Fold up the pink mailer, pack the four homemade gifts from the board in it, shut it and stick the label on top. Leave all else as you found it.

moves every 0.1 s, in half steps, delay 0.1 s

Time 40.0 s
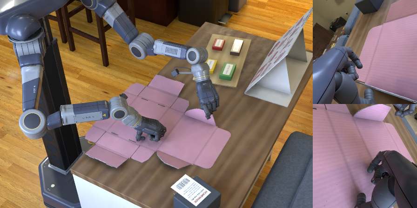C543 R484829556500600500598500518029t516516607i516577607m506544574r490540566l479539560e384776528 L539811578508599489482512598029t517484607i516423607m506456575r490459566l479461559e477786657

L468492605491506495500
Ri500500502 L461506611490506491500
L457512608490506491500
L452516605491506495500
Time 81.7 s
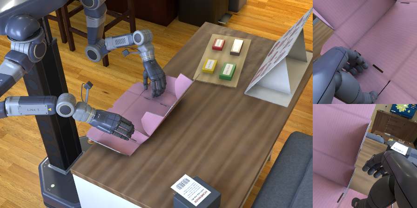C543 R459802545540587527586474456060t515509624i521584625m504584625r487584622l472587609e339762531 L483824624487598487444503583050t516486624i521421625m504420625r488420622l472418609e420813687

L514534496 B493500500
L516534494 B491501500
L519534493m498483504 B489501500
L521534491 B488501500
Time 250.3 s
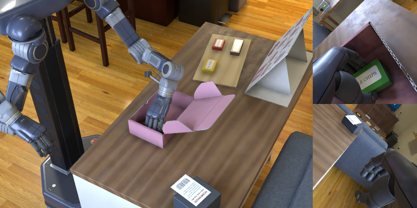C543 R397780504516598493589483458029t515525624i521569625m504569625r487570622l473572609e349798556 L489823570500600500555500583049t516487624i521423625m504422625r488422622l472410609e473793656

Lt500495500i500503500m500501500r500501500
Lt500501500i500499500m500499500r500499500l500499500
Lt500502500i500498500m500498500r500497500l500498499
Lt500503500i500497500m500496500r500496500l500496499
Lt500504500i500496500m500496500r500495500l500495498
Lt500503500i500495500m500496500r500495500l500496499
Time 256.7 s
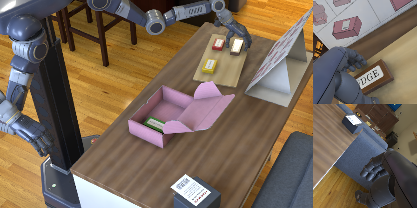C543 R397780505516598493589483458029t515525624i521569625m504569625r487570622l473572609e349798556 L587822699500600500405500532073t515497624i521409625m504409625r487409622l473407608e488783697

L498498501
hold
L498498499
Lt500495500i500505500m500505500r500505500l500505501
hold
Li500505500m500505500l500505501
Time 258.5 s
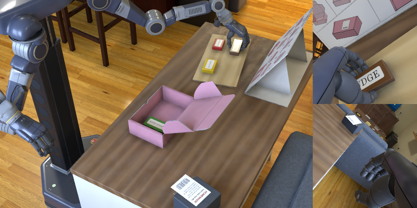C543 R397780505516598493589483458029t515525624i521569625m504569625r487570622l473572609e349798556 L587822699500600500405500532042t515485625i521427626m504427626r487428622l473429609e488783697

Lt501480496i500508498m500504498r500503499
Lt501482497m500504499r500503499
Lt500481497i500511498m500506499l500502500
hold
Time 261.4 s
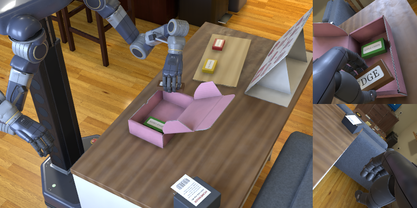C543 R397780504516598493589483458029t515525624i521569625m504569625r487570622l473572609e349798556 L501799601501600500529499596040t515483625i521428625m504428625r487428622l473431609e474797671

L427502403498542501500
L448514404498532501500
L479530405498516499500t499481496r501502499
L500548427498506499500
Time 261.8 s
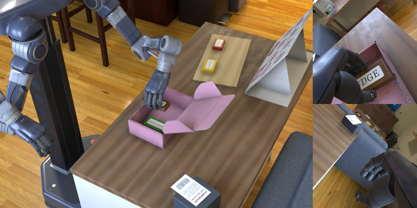C543 R397780504516598493589483458029t515525624i521569625m504569625r487570622l473572609e349798556 L488803575500600501555499583040t515483625i521428625m504427625r487428622l473431609e477789655

L506562464
L505560491
L501548502498498499500
L501530504
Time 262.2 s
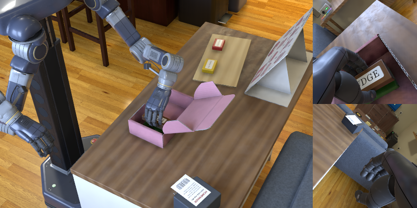C543 R397780504516598493589483458029t515525624i521569625m504569625r487570622l473572609e349798556 L488816570500600500556500583040t514482625i521428625m504427625r488427621l473431609e475791654

L501512504
hold
hold
hold
hold
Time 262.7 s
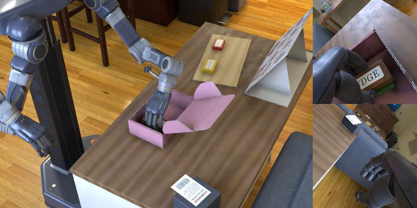C543 R397780504516598493589483458029t515525624i521569625m504569625r487570622l473572609e349798556 L488817570500600500556500583040t514482625i521428625m504427625r488427621l473431609e474792655

hold
L501498502
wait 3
Lt500491498i500505499m500503499r500501500
Lt501500500i500501500m500501500r500501500
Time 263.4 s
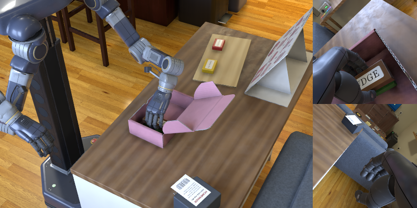C543 R397780504516598493589483458029t515525624i521569625m504569625r487570622l473572609e349798556 L489817570500600500555500583040t514483625i521428625m504427625r488427621l473431609e474792655

Lt500501500i500498500m500498500r500498500l500498500
Lt500502500i500497500m500497500r500497500l500497500
Lt500503500i500496500m500496500r500495500l500495500
Li500496500m500495500r500496500l500491500
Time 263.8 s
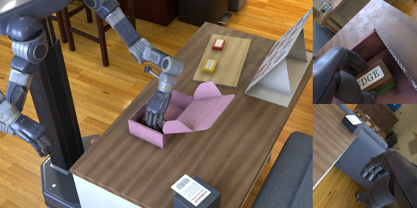C543 R397780504516598493589483458029t515525624i521569625m504569625r487570622l473572609e349798556 L489817570500600500555500583045t515485625i521425625m504425625r488425621l473429609e474792655

Lt500501500m500497500r500497500l500491500
Lt500499500i500498500l500493500
Lr500499500
hold
Lt500499500
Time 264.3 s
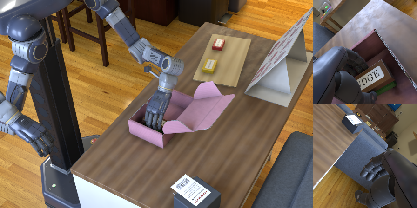C543 R397780504516598493589483458029t515525624i521569625m504569625r487570622l473572609e349798556 L489817570500600500555500583049t515486625i521421625m504421626r488421621l472419609e474792655

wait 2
L495460511t500508500i500492500m500492500r500491500l500492500
L491424525t500516500i500483500m500483500r500483500l500485497
L493418554500496500500t500515500
L499430585500490500500r500491500l500493497
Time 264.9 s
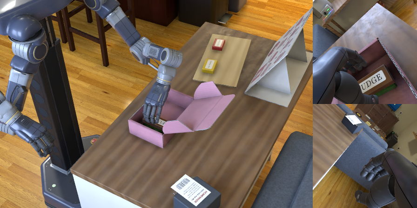C543 R397780504516598493589483458029t515525624i521569625m504569625r487570622l473572609e349798556 L488807574500600500555500583072t515496625i521409626m504410626r488409622l472407608e476791655

L525456605500478500500
L554480613501464502500
L570492615501456502500
L572498614502454501500
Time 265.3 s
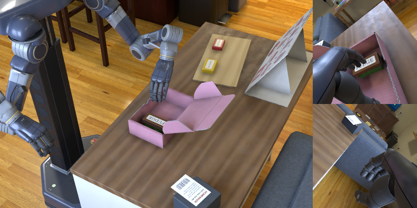C543 R397780505516598493589483458029t515525624i521569625m504569625r487570622l473572609e349798556 L497798600500600499532501595082t515502625i521405626m504405626r488404622l473405607e474797669

L573498612502452501500l500498499
L573498610502448501500
L575498604502444501500
L574500598502442501500
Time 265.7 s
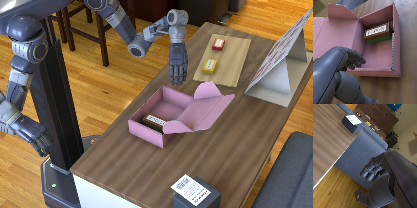C543 R397780504516598493589483458029t515525624i521569625m504569625r487570622l473572609e349798556 L511798621500600500499500600082t515502625i521405626m504405626r488403622l473405607e471800677

L574502591500438500500
L576502586500434500500e494504528
L575502581500430500500
L575502579502428499500
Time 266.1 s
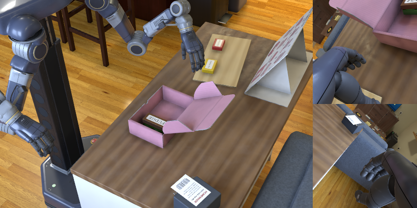C543 R397780505516598493589483458029t515525624i521569625m504569625r487570622l473572609e349798556 L530798643499600499446500584082t515502625i521405626m504405626r488403622l473405607e469802684

L576502577502428499500
L574502577501430498500
L568510569501436498500
L557524557501446498500
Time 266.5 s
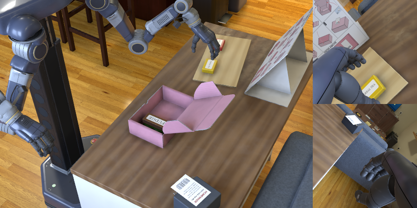C543 R397780505516598493589483458029t515525624i521569625m504569625r487570622l473572609e349798556 L544799657500600499413500550082t515502625i521405625m504405626r488403622l473405607e470801685

L534550534501466498500
L513568514500486500500
L501546504
L499514502
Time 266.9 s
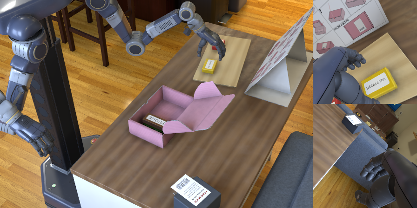C543 R397780505516598493589483458029t515525624i521569625m504569625r487570622l473572609e349798556 L551810664499600499405500530082t515502625i521405625m504405626r488403622l473405607e466803685

L500500500502500499500
hold
hold
L498500501
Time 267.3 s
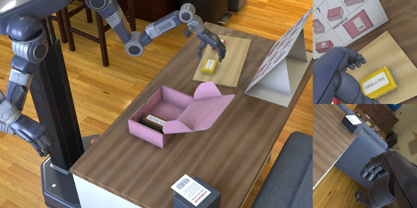C543 R397780505516598493589483458029t515525624i521569625m504569625r487570622l473572609e349798556 L551811664500600500405500530082t515502625i521405625m504405626r488403622l473405607e465804685

hold
L498514501498502499500
L498540501498504499500
L498552501500504500500
L498546501
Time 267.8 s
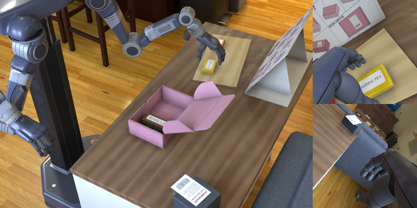C543 R397780505516598493589483458029t515525624i521569625m504569625r487570622l473572609e349798556 L551817664500600500405500532082t515502625i521405625m504405626r488403622l473405607e463805685

L498530501
L498512501
hold
hold
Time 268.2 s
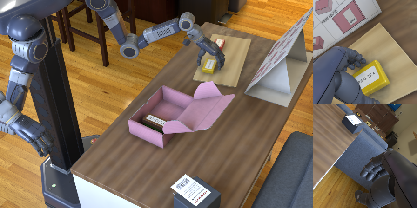C543 R397780505516598493589483458029t515525624i521569625m504569625r487570622l473572609e349798556 L551822664500600500405500532082t515502625i521405625m504405626r488403622l473405607e459807685

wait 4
L498500499
hold
hold
L499498502
Lt500496500i500504500m500505500r500505500l499506502
hold
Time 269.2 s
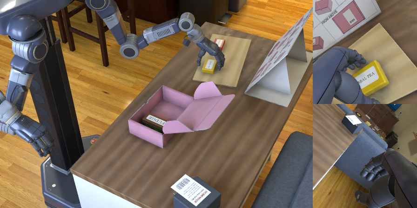C543 R397780505516598493589483458029t515525624i521569625m504569625r487570622l473572609e349798556 L550822663500600500405500532082t515502625i521405625m504405626r488404622l473406607e459807685

Li500504500m500505500r500505500l500506501
Lt500497500i500504500m500505500r500505500l500502500
Lt500497500i500505500m500505500r500505500l499499499
Lt500497500m500505500r500505500l499498499
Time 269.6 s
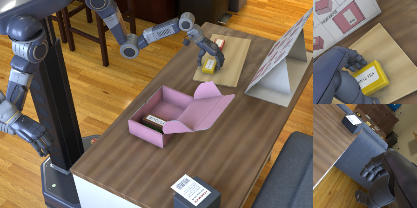C543 R397780505516598493589483458029t515525624i521569625m504569625r487570622l473572609e349798556 L551822663500600500405500532069t515497625i521411625m504413626r488412622l474417611e459807685

Lt500497500i500505500m500505500r500505500l499497498
Lt500496500i500505500m500505500r500505500l499497498
Lt500496500i500505500m500505500r500505500l499493498
Lt500496500i500505500m500505500r500505500l499492498
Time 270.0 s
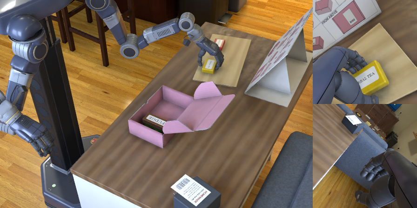C543 R397780505516598493589483458029t515525624i521569625m504569625r487570622l473572609e349798556 L551822663500600500405500532061t515493625i521417625m504418626r488417622l473418611e459807685

Lt500496500i500505500m500505500r500505500
Lt500496500i500505500m500506500r500505500
Lt500496500i500505500m500502500r500505500
Lt500501500i500505500m500500499r500505500
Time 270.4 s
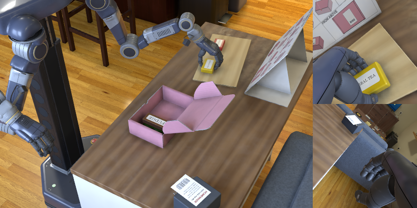C543 R397780505516598493589483458029t515525624i521569625m504569625r487570622l473572609e349798556 L551822663500600500405500532052t515490625i521423626m504423626r488423622l472410609e459807685

Lt500497500i500501500m500502499r500501500
Lt500489499i500504499m500504499r500501500
Lt501481498i500506499m500505499r500502500
Lt501481498i500508499m500505499
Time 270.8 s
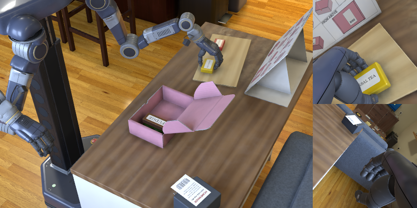C543 R397780505516598493589483458029t515525624i521569625m504569625r487570622l473572609e349798556 L550822663500600500405500532051t516489624i521424625m504424625r488424622l472410609e459807685

Lt500481498i500509499m500507499r500503499
Li500510499
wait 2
L496458499
L490416491
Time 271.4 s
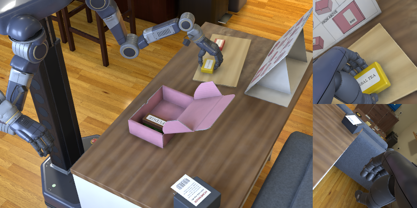C543 R397780505516598493589483458029t515525624i521569625m504569625r487570622l473572609e349798556 L550819663500600500405500532050t516489625i521424626m504424625r487425622l472410609e461806685

L470408467500504500500
L446424439500508500500
L428448416500510500500
L417470402499510502500
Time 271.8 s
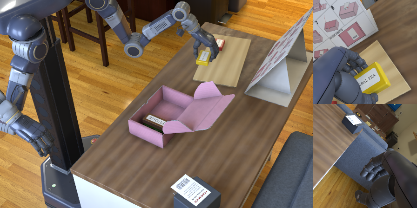C543 R397780505516598493589483458029t515525624i521569625m504569625r487570622l473572609e349798556 L542803653501600500407501536050t516489625i521424626m504424625r487425622l472410609e465804683

L412484399499512502500e487506480
L412490399500512500500t498481497i500509498r500502500
L413494397500512500500
L413496395499514502500
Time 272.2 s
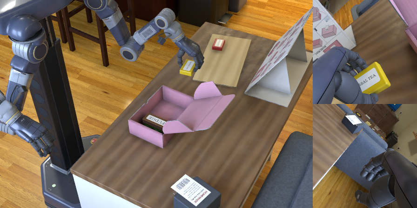C543 R397780504516598493589483458029t515525624i521569625m504569625r487570622l473572609e349798556 L521800627501600500411501545050t515489624i521424625m504424625r487424622l472410609e461806676

L415496397499514502500
L417498396500514500500
L435508392500512500500
L457520393499508502500
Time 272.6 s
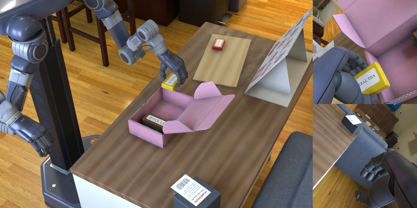C543 R397780504516598493589483458029t515525624i521569625m504569625r487570622l473572609e349798556 L504800603500600501416500554050t514489624i521424625m504424625r487424622l472410609e462804668

L481540412498504501500t501481498
L498560439498502499500
L504574472
L504576495
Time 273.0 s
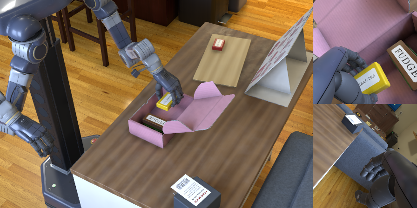C543 R397780504516598493589483458029t515525624i521569625m504569625r487570622l473572609e349798556 L502812588500600501417500555050t515489624i521424625m504424625r487424622l472410609e460804665

L501564504
L501546504
L501524504
hold
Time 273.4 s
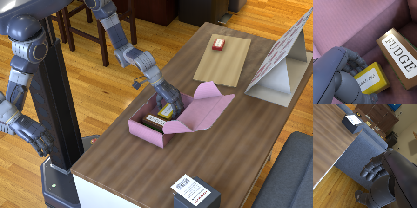C543 R397780504516598493589483458029t515525624i521569625m504569625r487570622l473572609e349798556 L502823588500600500417500555050t515489624i521424625m504424625r487424622l472410609e455807668

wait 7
Lt500490499i500504499m500503499r500501500
Lt501500500i500501500m500501500r500501500
Lt500502500i500499500m500499500r500498500l500499499
Lt500502500i500497500m500497500r500497500l500497499
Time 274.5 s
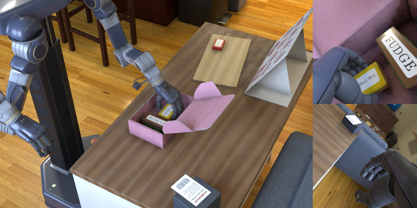C543 R397780504516598493589483458029t515525624i521569625m504569625r487570622l473572609e349798556 L502823588500600500417500555051t515490624i521424625m504424625r487424622l472410609e455807668

Lt499503500i500496500m500496500r500495500l500496498
Li500493500m500493500r500492500l500495498
Lt500501500l500498499
Lt500498500l499500500
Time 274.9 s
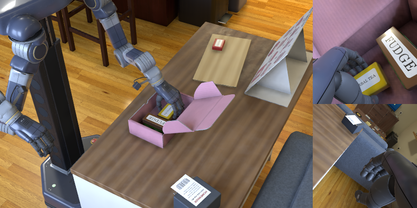C543 R397780504516598493589483458029t515525624i521569625m504569625r487570622l473572609e349798556 L502823588500600500417500555061t515494624i521418625m504418625r487417622l473409608e455807668

Lt500497500l499502501
Ll499502500
Ll500502500
hold
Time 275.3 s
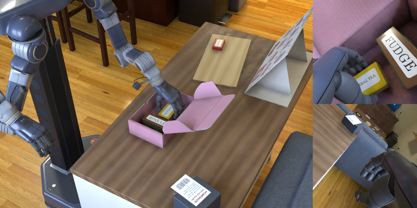C543 R397780504516598493589483458029t515525624i521569625m504569625r487570622l473572609e349798556 L502823588500600500417500555061t515492624i521416625m504416625r487415622l472413609e455807668

hold
L499460504t500508500i500491500m500491500r500492500l500495499e521490493
L495422509r500491500l500494499e536482483
L491410526
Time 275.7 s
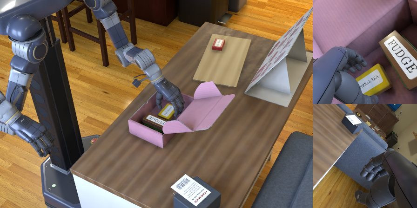C543 R397780504516598493589483458029t515525624i521569625m504569625r487570622l473572609e349798556 L502817588500600500417500555069t515495624i521411625m504411626r487411622l472409609e457806668

L491414547l500497499
L505430578m500499500
L523452604
L547474615
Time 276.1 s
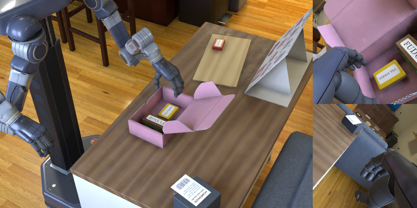C543 R397780504516598493589483458029t515525624i521569625m504569625r487570622l473572609e349798556 L502800601501600500417501555077t515500624i521407625m504407625r487406622l472406607e461804667

L565488618
L571496617500496500500
L571498617500494500500
L569500617502492501500
